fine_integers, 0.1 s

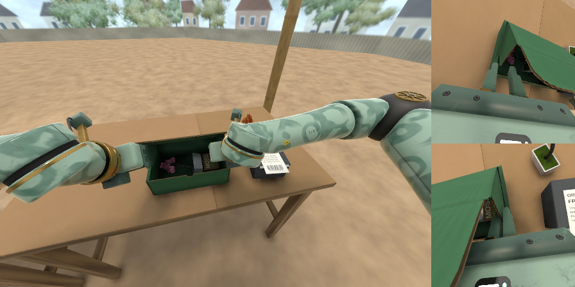R 562 -113 836, 64 0 -77, -1 -100 -1, 3. L 527 127 883, 62 -12 -78, 3 -98 18, 22. Base. Head -12 42. Camera 248 -18 1172, 73 -16 -67, -21 -98 0
56202,-11276,83562,-29514,137,-10694,266,52691,12659,88272,28181,1216,9685,2164,0,0,0,-2106,7323

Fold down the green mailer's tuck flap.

56183,-11221,83493,-29526,101,-10569,417,52093,14063,89367,26579,2637,7785,2164,12,8,3,-2102,7322
